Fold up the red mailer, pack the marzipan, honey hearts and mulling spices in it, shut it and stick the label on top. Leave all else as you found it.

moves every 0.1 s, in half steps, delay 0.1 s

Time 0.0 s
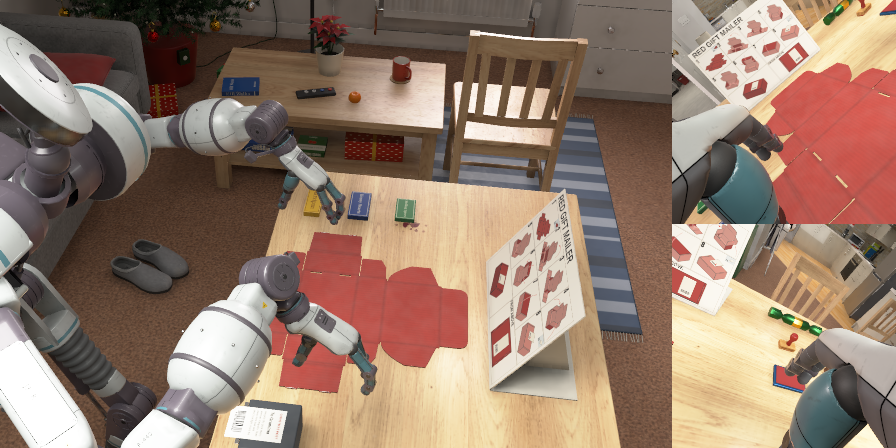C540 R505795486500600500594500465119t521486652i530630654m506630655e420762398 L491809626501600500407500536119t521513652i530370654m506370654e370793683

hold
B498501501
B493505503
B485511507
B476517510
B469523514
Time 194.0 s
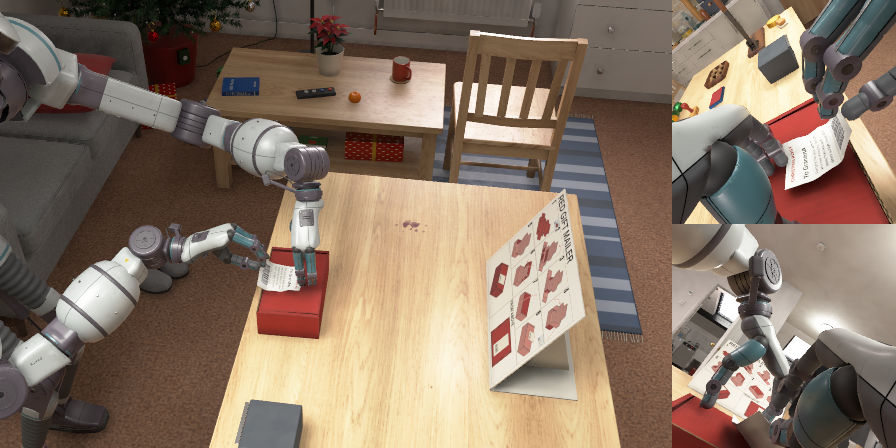C540 R460813582581557491557418494012t522542653i530574655m506574654e327834504 L489823589504600504492496600069t521486653i530397655m506398655e412789692

L519490547500500506500
L512498566i500500499
L507500569i500499499
L505500568
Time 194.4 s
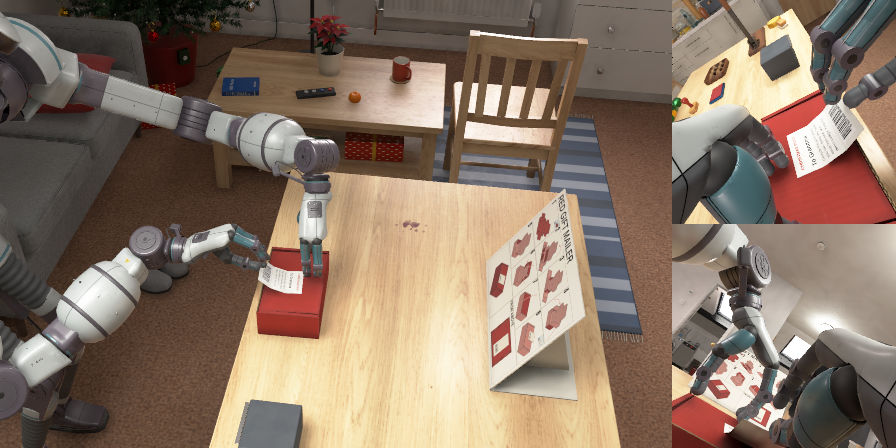C540 R461813582581558491557418494012t522542653i530574655m506574654e327834504 L492822597500600504493496600068t521486653i530399655m506397655e413787694

L504500564e486492544
L501500540e491492530
L501502517
hold
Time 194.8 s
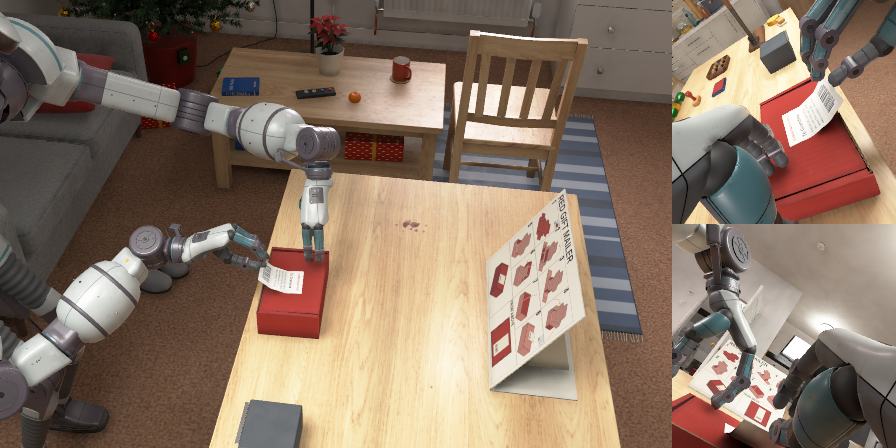C540 R460813582581558491557418494012t522542653i530574655m506574654e327834504 L493822609500600504493496600068t521486653i530398654m506397655e410786702

hold
hold
R506500503
R511500502
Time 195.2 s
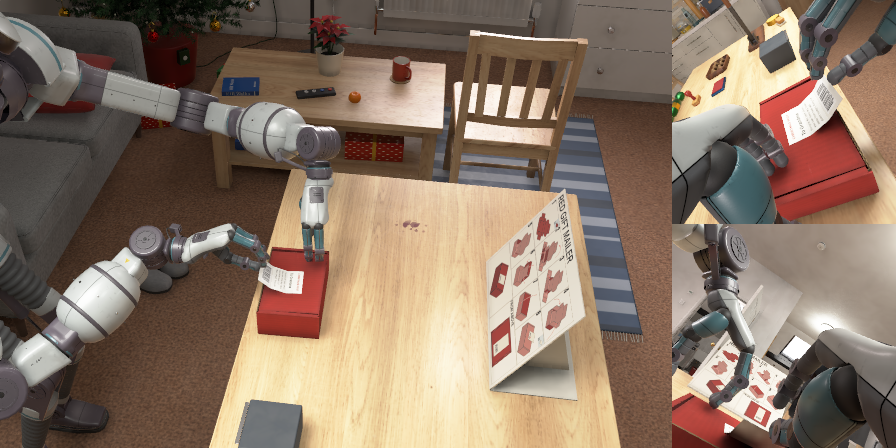C540 R460813582581558491557418494012t522542653i530574655m506574654e327834504 L493822609500600505493495600068t521486653i530398654m506397655e410786702

R516502501
R514502499
R510500501
hold
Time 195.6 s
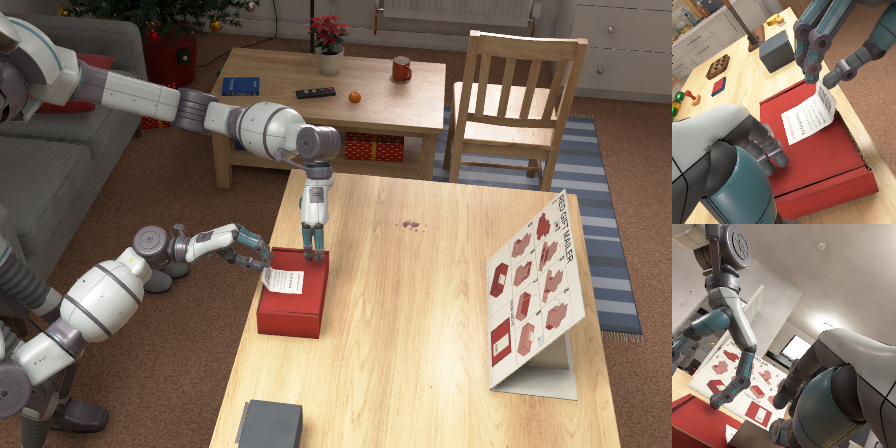C540 R463813582581558491557418494012t522542653i530574655m506574654e328834505 L493822609500600505493495600068t521486653i530398654m506397655e410786702

hold
hold
hold
hold
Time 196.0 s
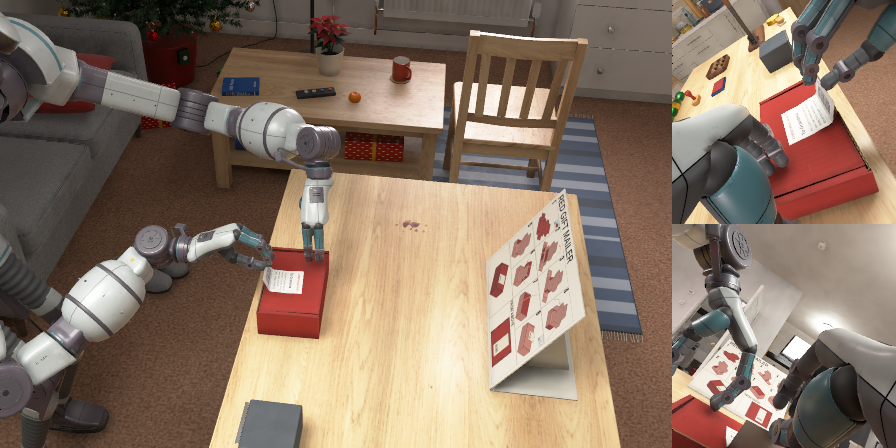C540 R464813582581557491557418494012t522542653i530574655m506574654e329834505 L493822609500600505493495600068t521486653i530398654m506397655e410786702

R499498499
hold
hold
hold
R479504502498498493500t499496501i500504500m500504501 L489496503504500501500
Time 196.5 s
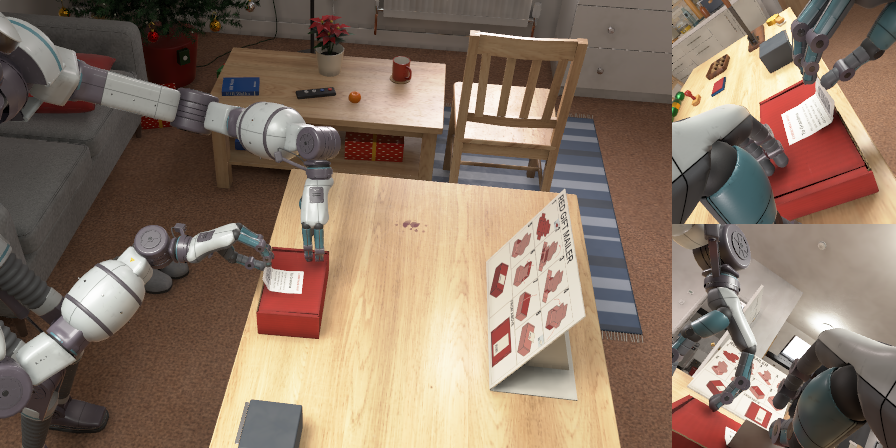C540 R463813582581558491557418494012t522542653i530574655m506574654e329834505 L493822609500600505493495600068t521486653i530398654m506397655e410786702

R459510506498498485500t499492501i500507500m500508501e456506492 L477492504508500500500
R454526506498498479500i500507500m500508500 L470490505511500500500
R461536504498496476500t500495500 L466490504511500500500
R469550501498496476500 L466494504511500502500
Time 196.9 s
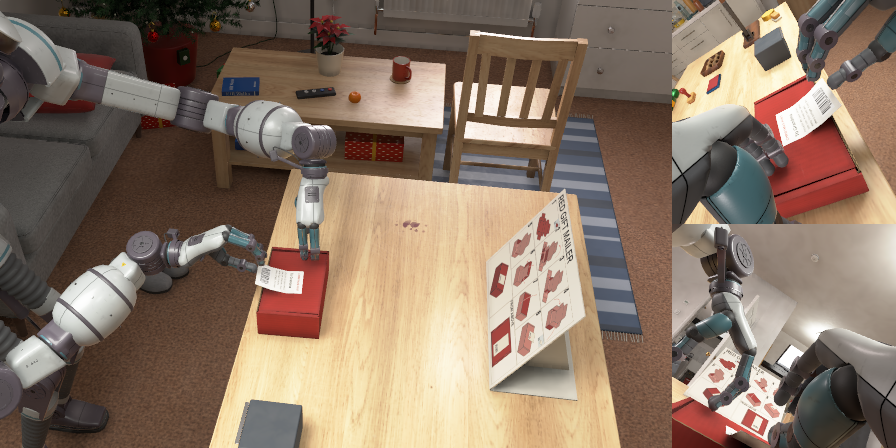C540 R458814583586550491550414495024t521536654i530580655m506581655e322835504 L489821610500600509493491599068t521486653i530398654m506397655e410785704

R476554499498496473500 L469500504509500503500
R486556501498496473500e481498491 L480512501
R492554500498494476500 L490522502503500500500
R497534500498496485500 L499518499
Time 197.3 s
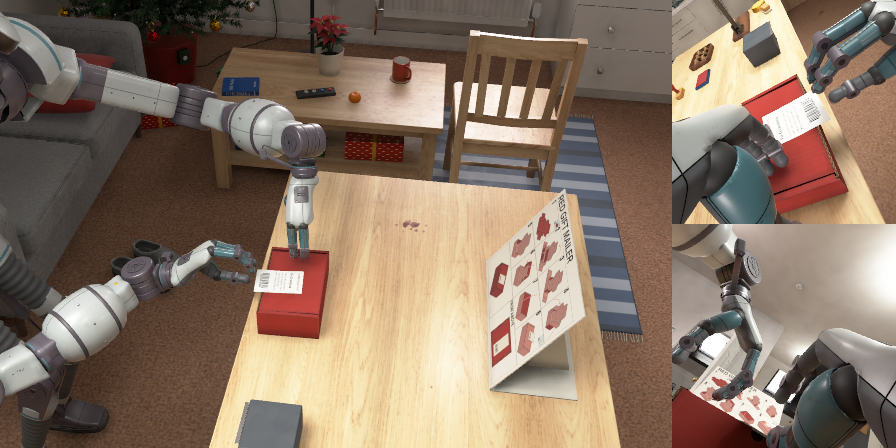C540 R453824583594534493534406497028t521534654i530582655m506583654e314835502 L483821611499599515493485599068t521486653i530398654m506397655e409785706

R500514500
hold
R500500500
hold
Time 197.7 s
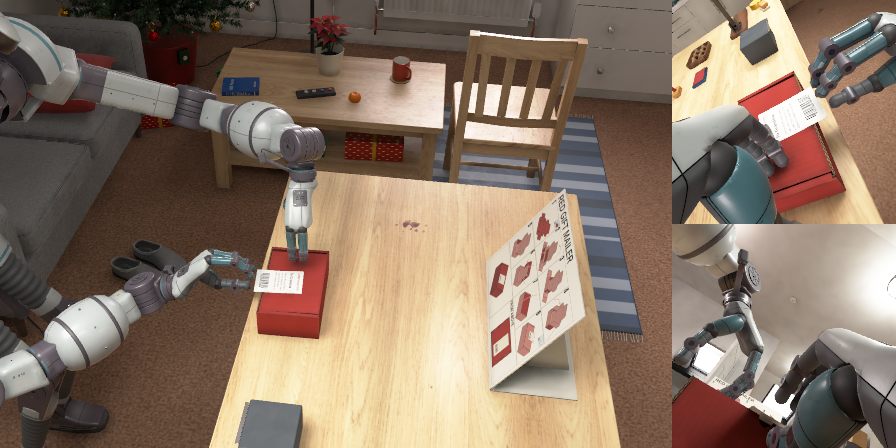C540 R452828583596528495528404499028t521534654i530582655m506583654e314835501 L483822611499599516493484599068t521486653i530398654m506398654e408786706

R506502497
R518502492500500497500 L501504501
R528504490501500496500 Lm500498500
R531504493500500494500
R525504496
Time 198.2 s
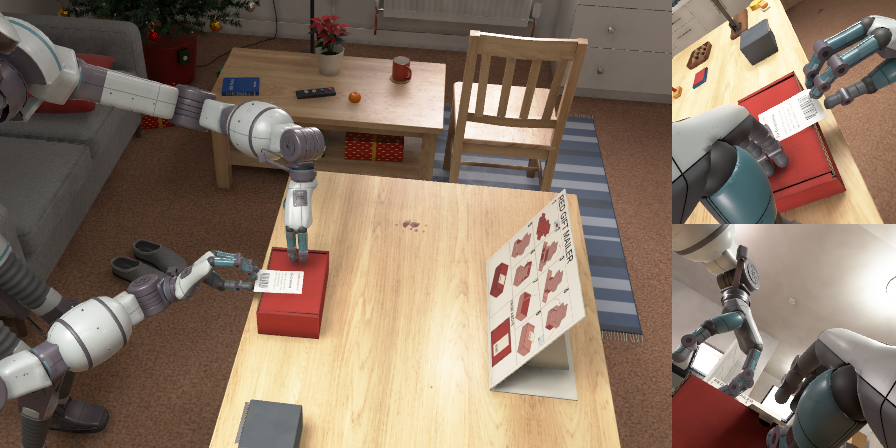C540 R455828582596526495526403499028t521534654i530582655m506583654e316835501 L483823611500599515493485599068t521486653i530398654m506398654e408786706

L500504500m500498501
hold
hold
hold
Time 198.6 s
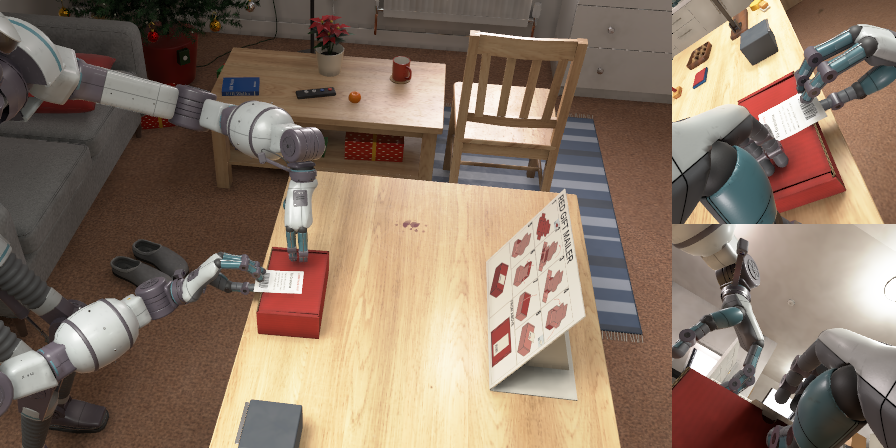C540 R458828581597525495524403499028t521534654i530582655m506583654e319834502 L483823611499599515493485599068t521486653i530398654m506398654e408786706

Rt500504500i500497500m500499500
Rt500507500i500494500m500495500
Rt500507500
Rt500506500i500494500m500495500 Lm499497501
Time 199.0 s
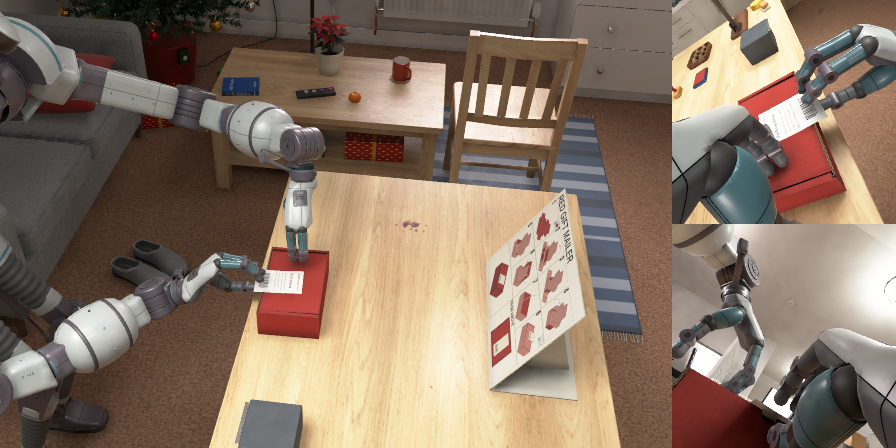C540 R458828581597525495525403499021t521538654i530578655m506580654e319834502 L483823611500599515492485599068t521486653i530398654m506398654e408786706

Rt500505500i500494500m500495500
Rt500505500i500494500m500495500
Rt500505500i500494500m500495500
Rt500505500i500494500m500495500
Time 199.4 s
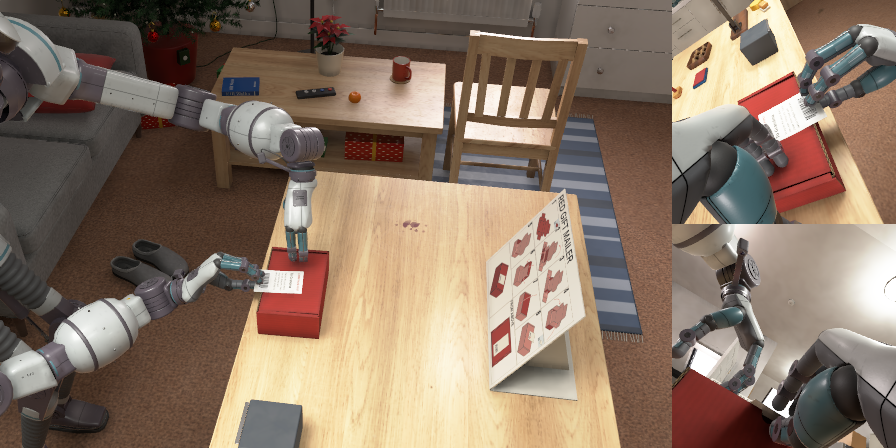C540 R458828581597525495525403499008t521544654i530571655m506574654e319834502 L483823611500599515493485599068t521486653i530398654m505398654e408786706

Rt500505500i500494500m500495500 Lm500497501
Rt500505499m500495500
Rm500495500
Rt500503499i499496499m500500499 Lm500496501
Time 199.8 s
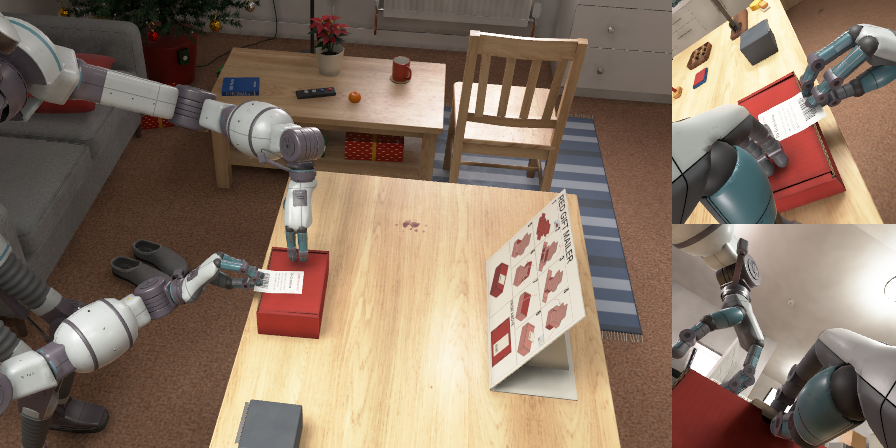C540 R458828581597525495525403499000t521548654i530567656m506568655e319834502 L483823611500599515493485599068t521486653i530398654m505398654e408786706

Rt500507498i499493498m500500499
Rt501510497i499491497m500499499
Rt501511496m500498499
hold
R503494500500500503500t501510497i500491496
R507480498500500506500
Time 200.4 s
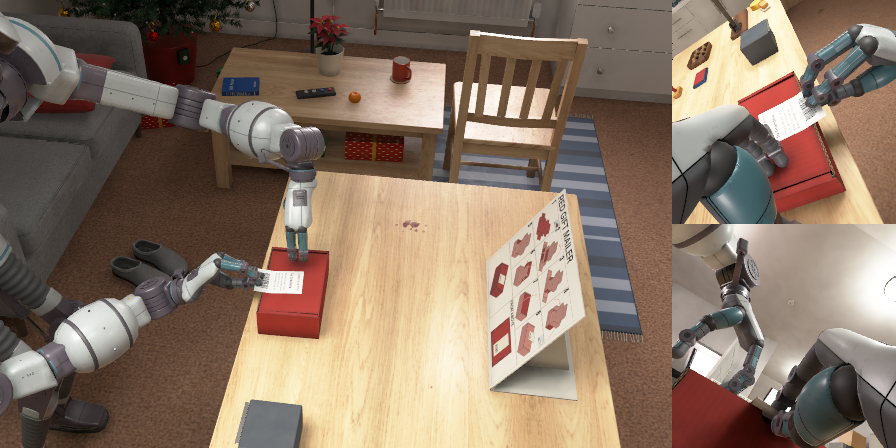C540 R458828581597525495524403499000t521549653i530566656m505567654e319834502 L483823611500599515492485599068t521486653i530398654m506398654e408786706

R511468500500500511500
R514466499500500511500
R517464499500500511500
R520464499500500511500 Lm501496501
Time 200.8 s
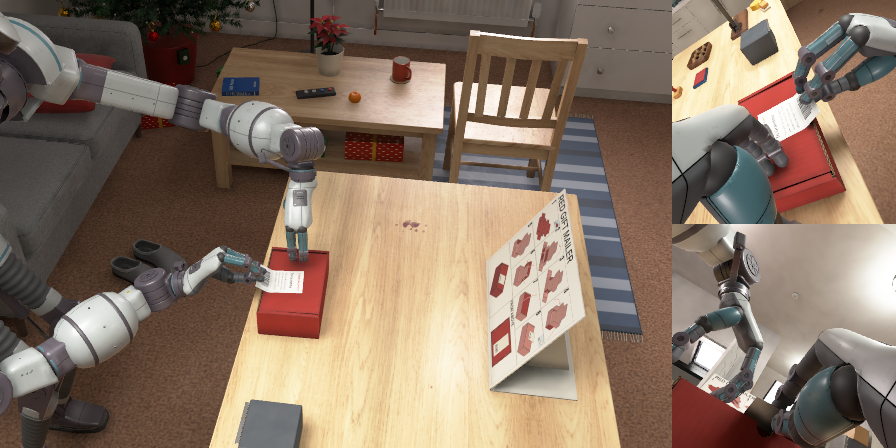C540 R460823581595530495530405498000t521551653i530566655m505567654e319835502 L483823611500599515492485599068t521486653i530398654m506398654e408786706

R524464498500500511500
R527470498
R528472499500500503500e530494497 L500506500
R530472497
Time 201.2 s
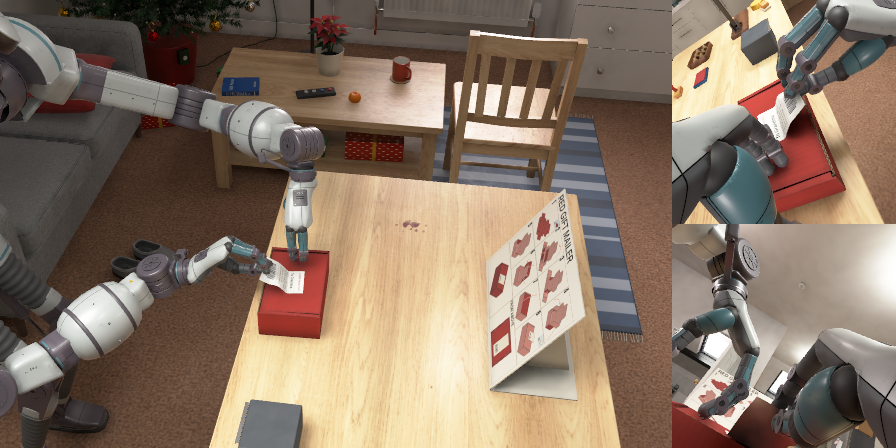C540 R464817581593537495537407498000t521551653i530566655m505567653e322835504 L483822611500599515492485599069t521486653i530398654m506397654e408786706

R528472496
R524474498500500497500
R521472498500500494500
R520476499498500493500t501508497i499493498m501498499
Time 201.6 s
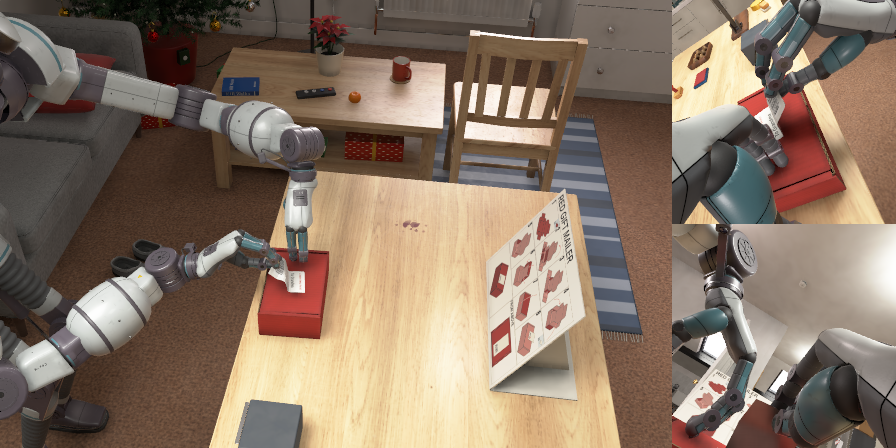C540 R470811581593537495537407498000t521551653i530565655m505567654e327834504 L483822611500599515492485599069t521486653i530398654m506397654e408786706

R520474499500500492500t501505499i499496499m501498500 Lm499498501
R517472499500502489500t501505498
R508470500500504489500m500498499
R499464501500508492500e510502512
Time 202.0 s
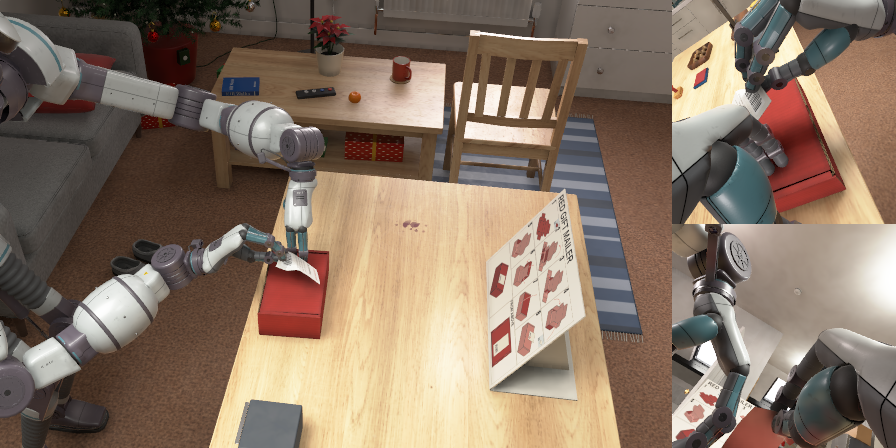C540 R473806580595531494531405498000t521550653i530564655m506568654e331833505 L483822611500599515492485599069t521486653i530398654m506397655e408786706

R492468503
R494482503499504499500
R500498500500502500500 Lm500498501
hold
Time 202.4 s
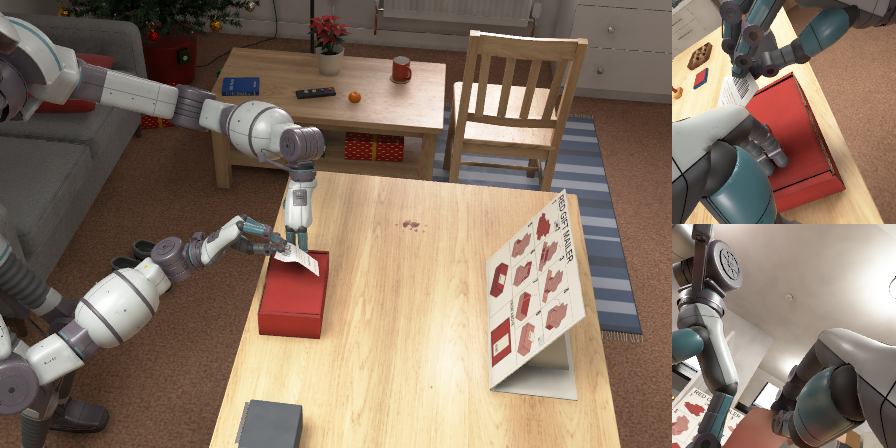C540 R473800581596528490528404497000t521549653i530564655m506567654e332834507 L483822611500599515493485599069t521486653i530398654m506397655e408786706

Lm500499501
hold
hold
R503520497510504498500 L503494508496498502500
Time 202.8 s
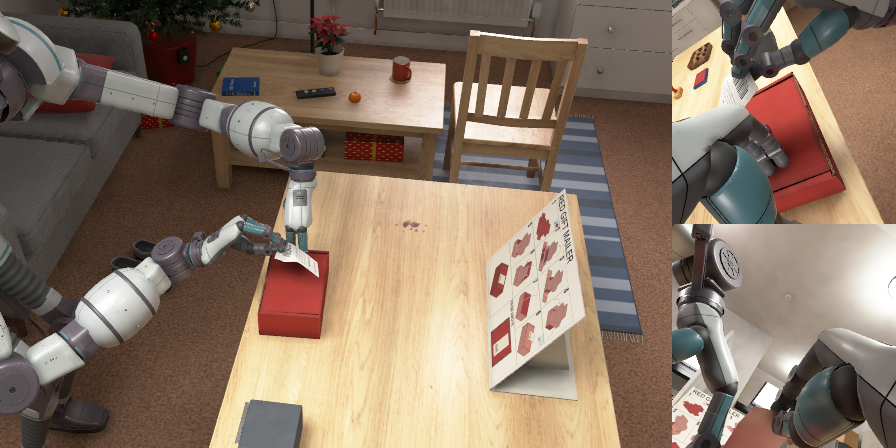C540 R473800581596528490528404497000t521549653i530564655m506567654e332834508 L483822611500599515493485599069t521486653i530398654m506397655e408786706

R505538494521510498500 L509482514492496500500
R506552497530516497500 L523478510490498496500
R504548498530518500500t501508498i500496498 L534482499493500490500m500501499
R503546500521512506500t501509497i500495498m500498499 L541488491492500488500
